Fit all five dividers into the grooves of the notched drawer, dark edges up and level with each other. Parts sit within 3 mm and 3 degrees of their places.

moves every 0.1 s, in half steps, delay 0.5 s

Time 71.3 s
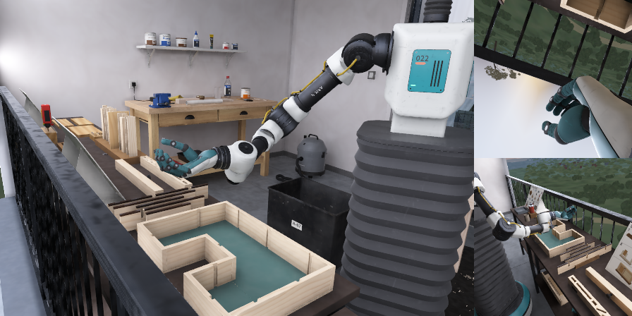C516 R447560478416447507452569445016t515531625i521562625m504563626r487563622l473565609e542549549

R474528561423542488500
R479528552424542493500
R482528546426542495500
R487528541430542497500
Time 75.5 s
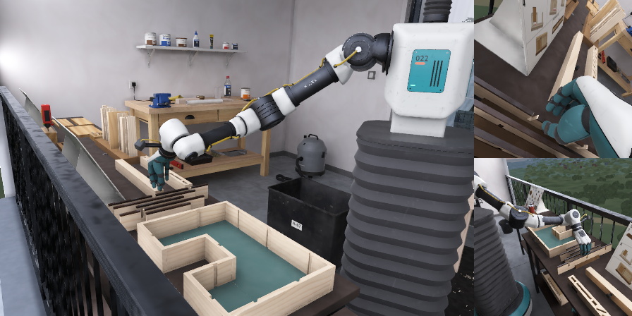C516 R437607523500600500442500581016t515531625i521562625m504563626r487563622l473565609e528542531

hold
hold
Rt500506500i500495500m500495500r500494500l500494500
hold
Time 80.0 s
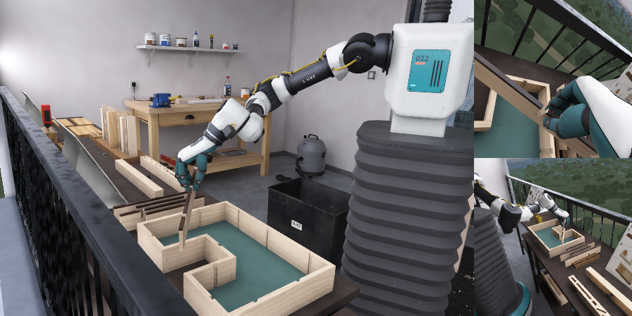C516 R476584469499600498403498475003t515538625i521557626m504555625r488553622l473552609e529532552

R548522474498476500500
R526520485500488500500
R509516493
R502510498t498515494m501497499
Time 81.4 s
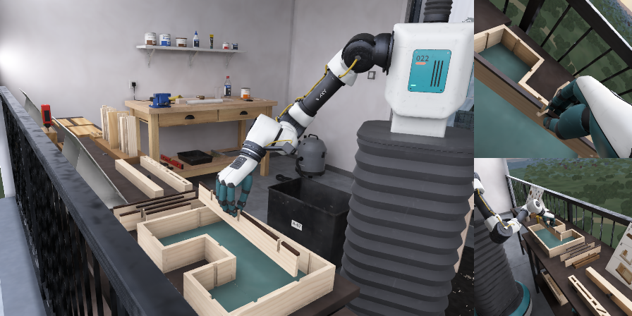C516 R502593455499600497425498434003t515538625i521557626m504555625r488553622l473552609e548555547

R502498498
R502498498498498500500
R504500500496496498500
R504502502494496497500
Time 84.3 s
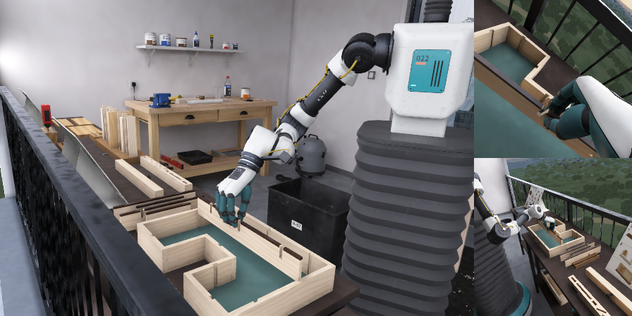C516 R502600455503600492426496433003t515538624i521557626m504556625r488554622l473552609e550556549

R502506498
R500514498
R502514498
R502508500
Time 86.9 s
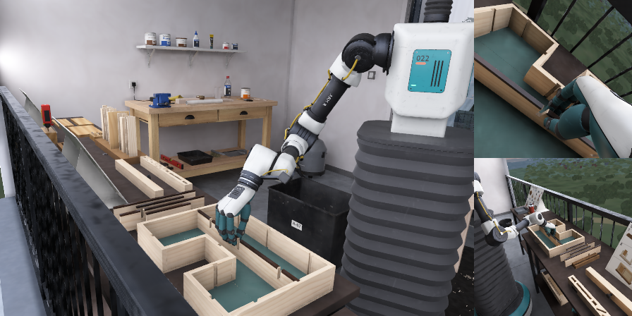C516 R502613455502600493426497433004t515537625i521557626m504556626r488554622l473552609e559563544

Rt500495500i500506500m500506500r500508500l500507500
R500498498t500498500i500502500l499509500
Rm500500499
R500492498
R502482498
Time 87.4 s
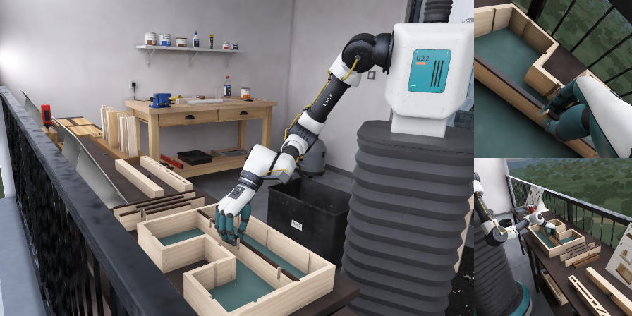C516 R502613455502600493426497433013t515533625i521561626m504561626r488559622l474556609e559563544

R502466500
R502444500
R496438503500506500500
R484448514502514500500
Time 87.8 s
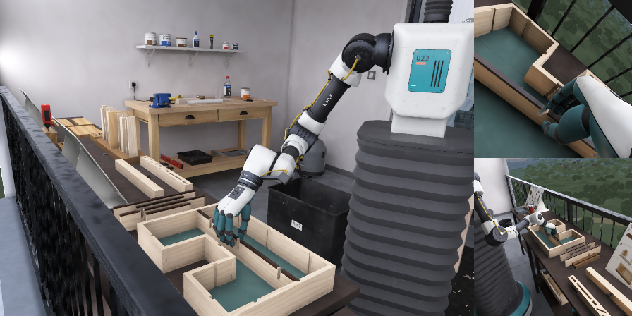C516 R502613454502600493426497433017t515531625i521563626m504563625r488564622l473565609e559563544

R470468529502524500500
R457484541502534500500
R445494552502542500500
R436496561502550500500
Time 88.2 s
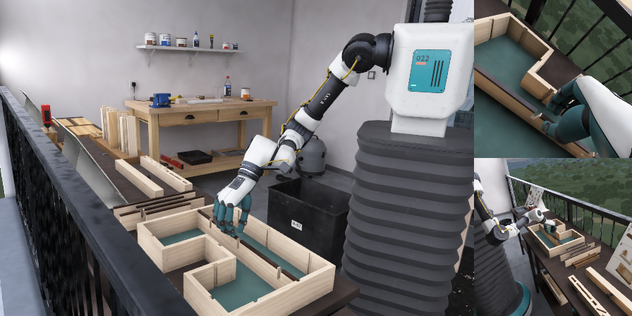C516 R501603455501600493425497434017t515531625i521563626m504563625r488564622l473565609e553558548

R429496568502556500500
R427496569502558500500
R425496571504560499500
R425496571504558499500
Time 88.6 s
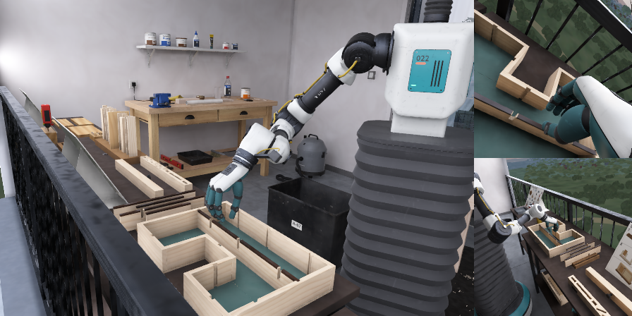C516 R490599465500600494409498458017t515531625i521563626m504563625r488564622l473565609e545550553

R425494571502558500500
R425494571502560500500
R427496569502558498500
R427496569502558498500
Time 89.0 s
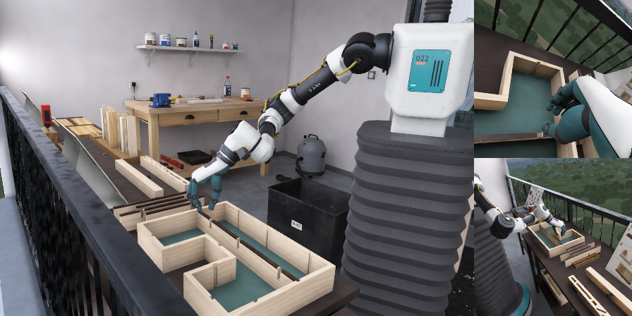C516 R476599479499600496400499494017t515531625i521563626m504563625r488564622l473565609e537540555

R429496568504558499500
R431496566502556498500
R440496559502548498500
R449496550502540500500
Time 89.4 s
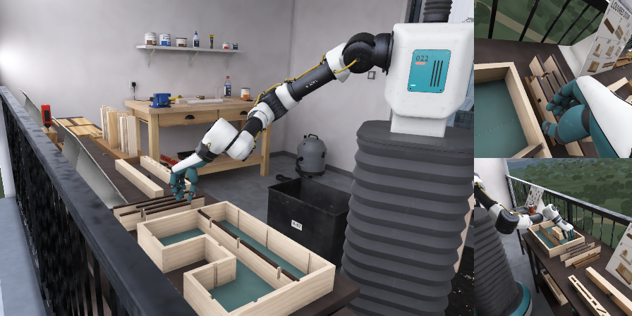C516 R459599494499600498407500537017t515531625i521563626m504563625r488564622l473565609e532537551

R465496536502530500500
R479498522502520500500
R491498509502510500500
R500498502
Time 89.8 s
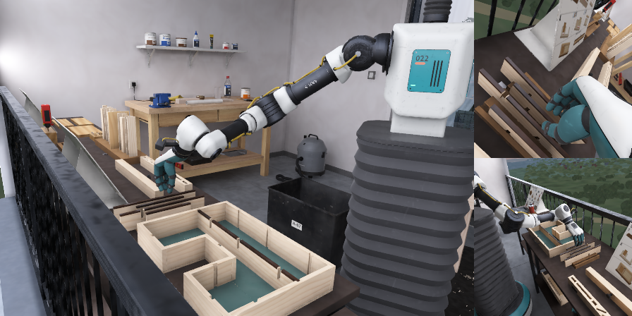C516 R444598509500600499429501571017t515531625i521563626m504563625r488564622l473565609e529540539

hold
hold
hold
hold
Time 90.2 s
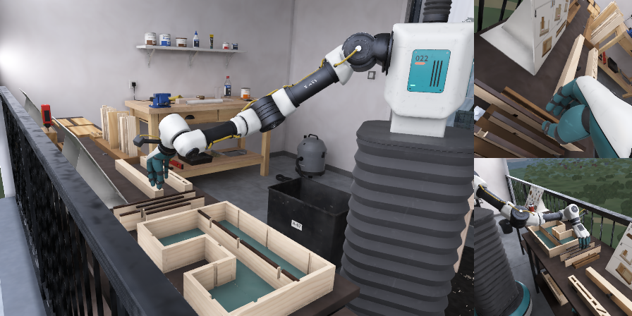C516 R438599514500600500442500581017t515531625i521563626m504563625r488564622l473565609e527541529

R504494500
hold
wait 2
R504512500
R504528502
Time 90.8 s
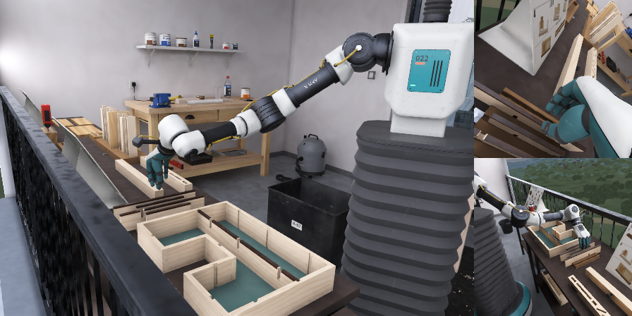C516 R438599514500600500442500581017t515531625i521563626m504563625r488564622l473565609e527541529

R502540500
R502542500
R504536500
R504526500
R504516499
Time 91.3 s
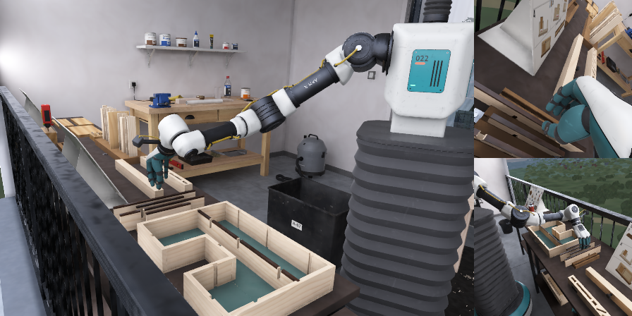C516 R438602515500600500442500581017t515531625i521563626m504563625r488564622l473565609e527543527

R504512499
hold
R504498500
hold
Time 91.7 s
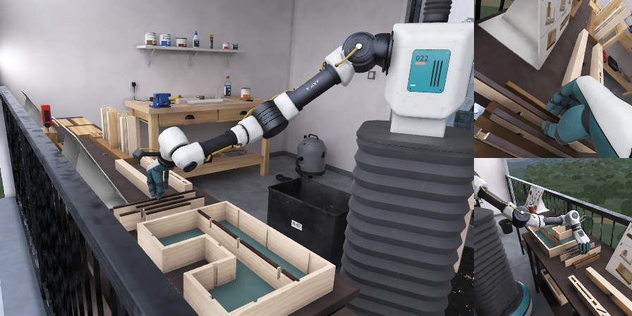C516 R438609515500600500442500581017t515531625i521563626m504563625r488564622l473565609e529545521

Rt500506500i500494500m500495500r500494500l500495500
hold
Rt500506500i500494500m500495500r500494500l500495500
Rt500506500i500494500m500495500r500494500l500495500
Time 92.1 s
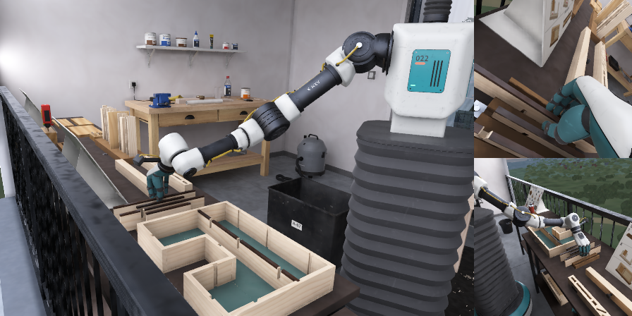C516 R437612515500600500442500581017t515531625i521563626m504563625r488564622l473565609e529545519

Rt500501499m500495500r500494500l500495500
Rt500503499i500497499m500499500r500498499l500494500
Rt501510497i500495498m500500499r500498499l500494500
Rt502517495i499494498m500499499r500498499
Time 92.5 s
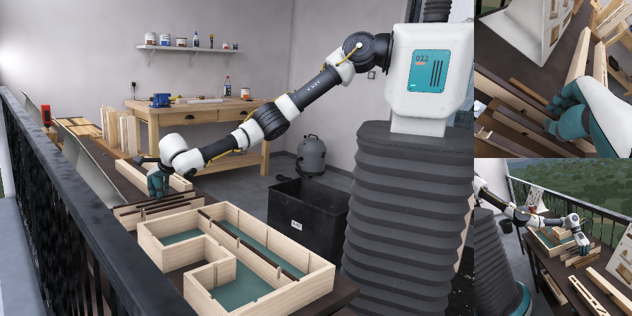C516 R437612515500600500442500581006t515536625i521557626m504558625r488557622l472560609e529545519

Rt502520493i499492497m500497498r500498499
hold
R504496500t502518494r501497499
Rl501499499
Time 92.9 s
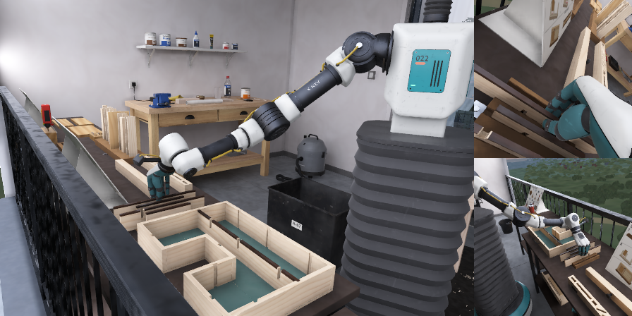C516 R437612515500600500442500581005t515535625i521555626m504556625r487555622l472553609e529545519

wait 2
R504484500
R504470500
R504450500
R504434499
R504418499
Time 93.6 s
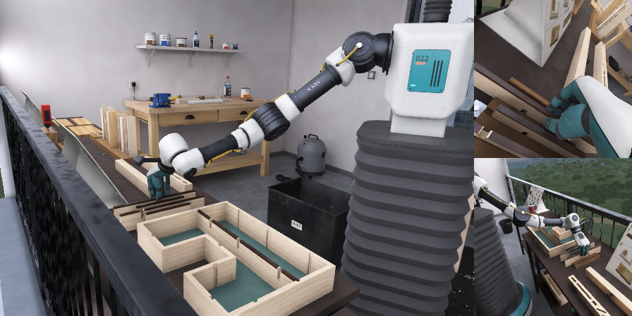C516 R438612515500600500442500581003t515537625i521555626m504556625r488555622l472552609e529545519

R502414498500498500500t500516494i499489496m500497499
R499434494500488500500
R494458485498478500500
R489478478498466498500
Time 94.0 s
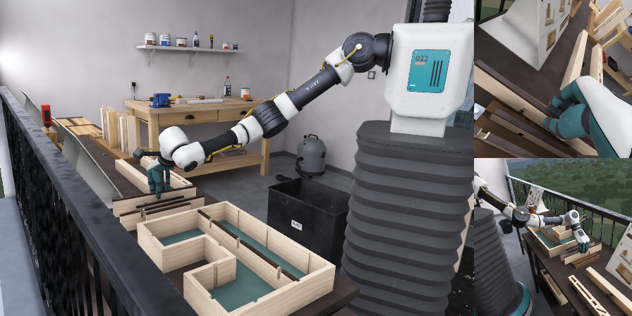C516 R438602514500600500442500581003t516538625i521556626m504556625r488554622l473552609e528543526

R483484472500456500500
R482484464500448500500
R485486458500442500500
R490486454500440502500
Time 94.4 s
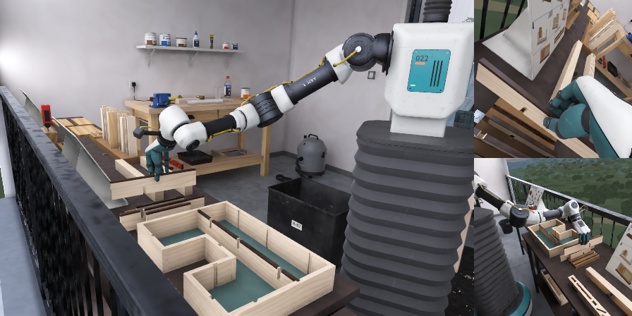C516 R437591513499600500435500576003t515538625i521556626m504556625r488554622l473551609e525537535

R494488453500438502500
R498490449498438502500
R503492448498438502500
R508494449498438500500
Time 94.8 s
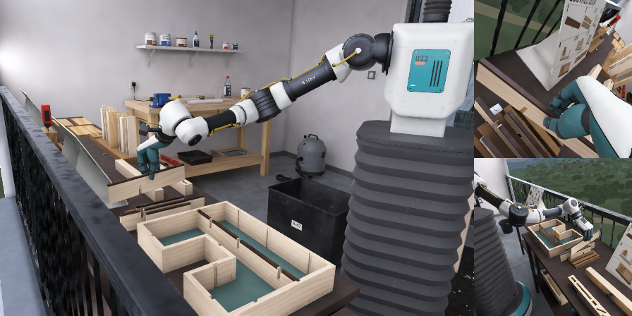C516 R433588506500600500412500548003t515538625i521556626m504556625r488554622l473551609e524535538

R514494449500438500500
R520496450500440502500
R524496451498440502500
R528496453498438500500
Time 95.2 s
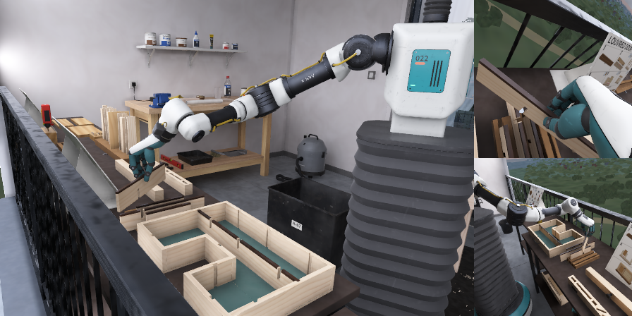C516 R432587494500600500400500498003t515538625i521556626m504556625r488554622l473551609e524531542

R534494456498438500500
R539494459498438500500
R543496463500438500500
R547494466500438500500
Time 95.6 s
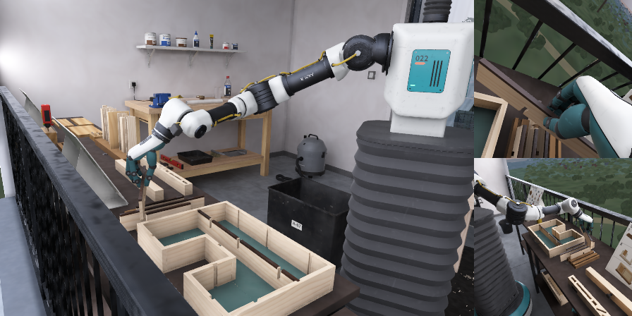C516 R436587483499600499411499455003t515538625i521556626m504556625r488554622l473551609e523529543

R550494470498438500500t499516495
R553494476498438500500
R555496481500438498500
R556498487500438498500
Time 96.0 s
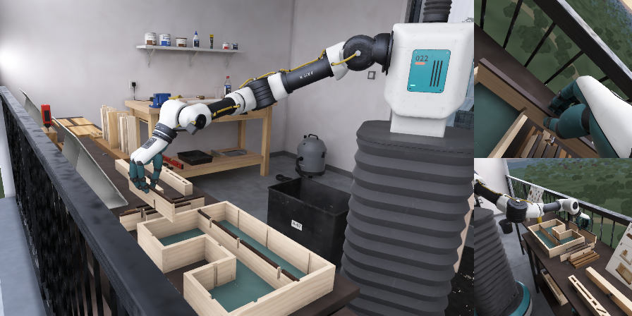C516 R443587475500600499436499423003t515538625i521556626m504556625r488554622l473551609e522526543

R558500489498438498500
R559500497500438498500
R558504503500438498500
R556504507500438498500
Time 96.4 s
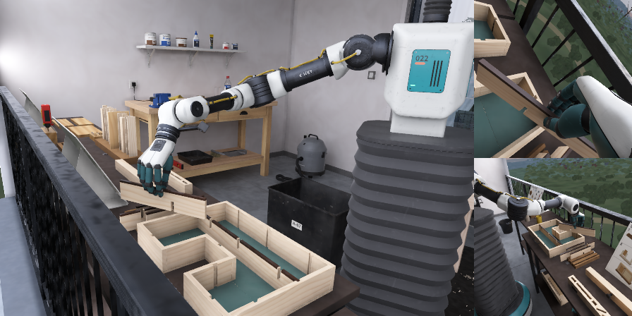C516 R453587470500600498476498403003t515538625i521556626m504556625r488554622l473551609e520525542

R553506511500440498500
R547506514500448498500
R541506513500456498500
R531508512502466500500
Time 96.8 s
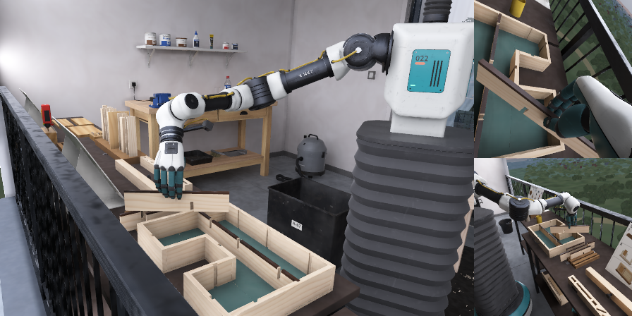C516 R465588469501600498522498402003t515538625i521556626m504556625r488554622l473551609e520526538

R523512509502476500500
R513516506500488498500
R506514503
R504506500
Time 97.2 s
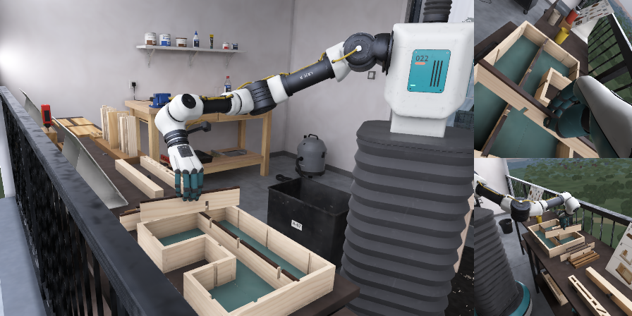C516 R475590472503600498560497420003t515538625i521556626m504556625r488554622l473551609e521530535

R504498500502500500500
hold
hold
R502500500500502504500
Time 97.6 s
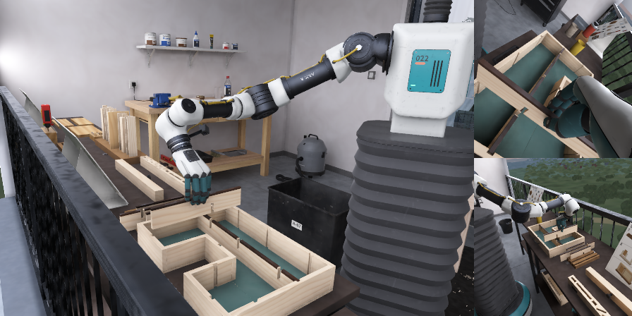C516 R477594473504600499566497425003t515538625i521556626m504556625r488554622l473551609e522532532

R504502502
R504506502500502504500
R502510500
R504512500
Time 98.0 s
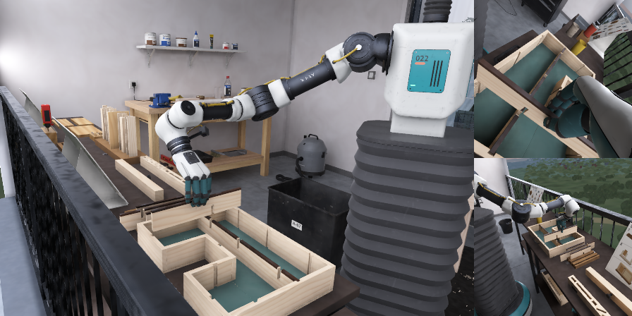C516 R477594473504600500566497425003t515538625i521556626m504556625r488554622l473551609e522533532

R504510500
R502512500
R502510498
R504506499
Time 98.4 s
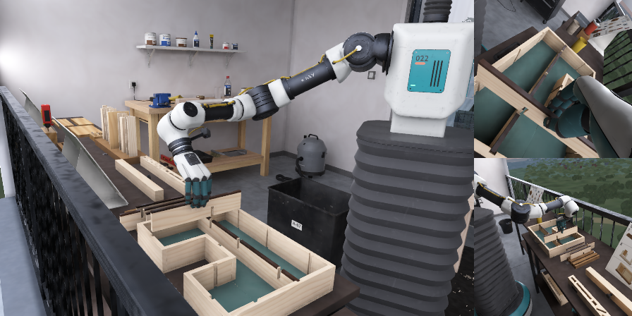C516 R477596473501600499565499424003t515538625i521556626m504556625r488554622l473551609e522533533

hold
hold
Rt498516494i500488496r500498499
hold
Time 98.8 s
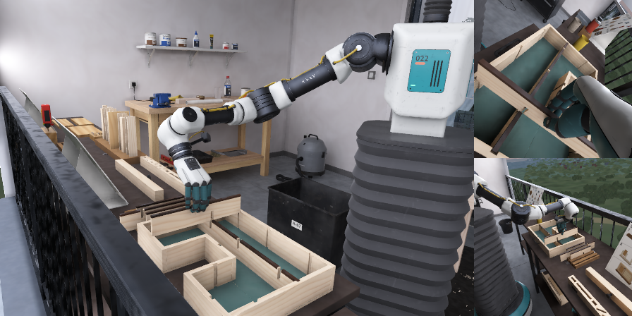C516 R477599473501600499565498424003t515538625i521556626m504556625r488554622l473551609e523535531

R504498502
R504502502
R502506502
R502510500
R502516498
R502522498
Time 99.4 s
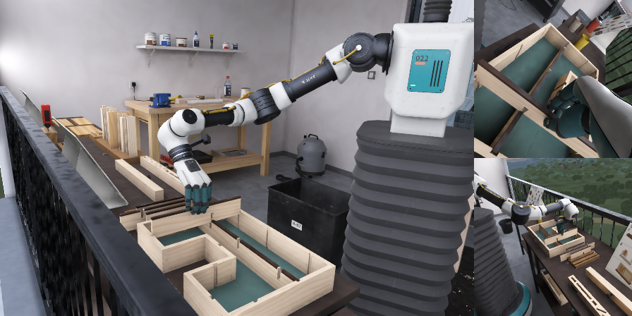C516 R477600473501600499565499424003t515538625i522556626m504556625r487554622l473551609e523535531

R504524500
R504526500
R504524500500500500500
R504522500
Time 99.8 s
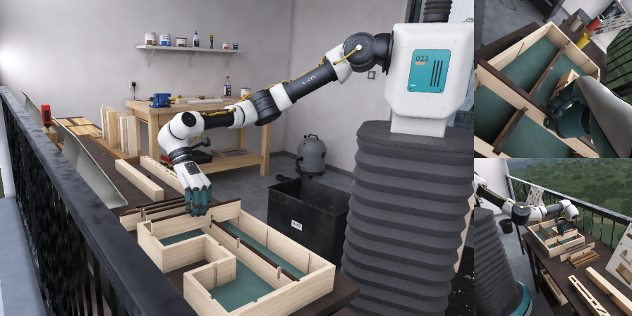C516 R476603473501600499565498424003t515538625i522556626m504556625r487554622l473551609e524537529

R504516500
R504510500
R504504500
hold
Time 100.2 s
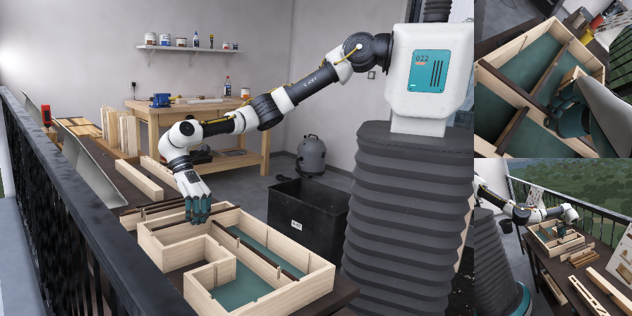C516 R477610473502600499565498424003t515538625i522556626m504556625r487554622l473551609e525540525

hold
Rt499508498i499494498m500499500r500499500
Rt501500500i500499500m500499500r500499500
Rt500498500i500502500m500502500r500502500l500502500
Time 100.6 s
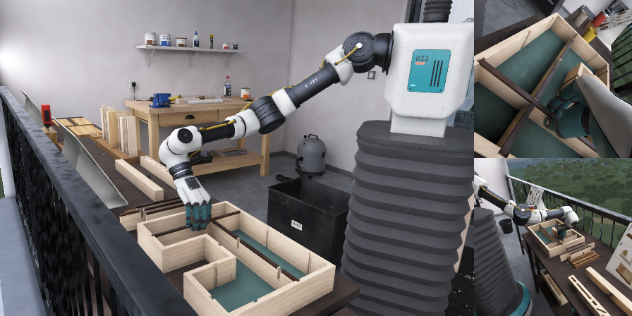C516 R477613473502600499565498424003t515538625i522556626m504556625r487554622l473551609e526541523

Rt500496500i500504500m500505500r500505500l500505500
Rt499493499i500509499m500509500r500509500l500509500
Rt500494499i500507499m500505500l500508500
Rt500497499i500503499l500508500
Ri499499500
R502490500t500501500
R502480500i500499500l500501500
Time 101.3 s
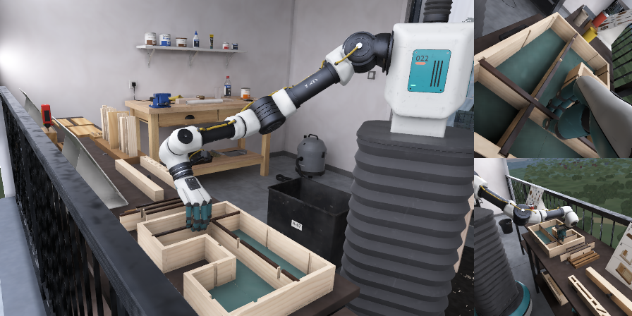C516 R477613473502600499565498424010t515534625i522559627m504559625r487558622l473555609e526541523

R502462500
R504440502
R500436500500506500500
R493450495500516498500r500500499
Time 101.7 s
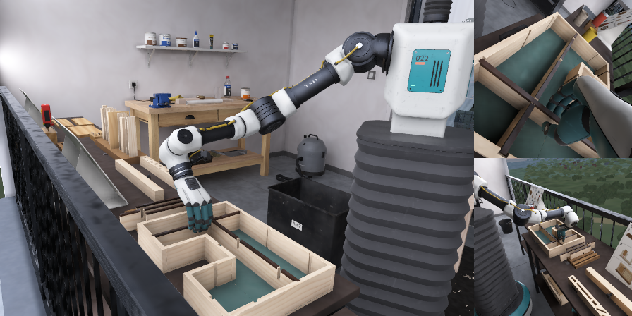C516 R477612473502600499565498424018t515530624i521563626m504563625r487563622l473564609e526541523

R483472490500530498500
R474488485500540498500
R466494484500548498500
R460496485500556498500
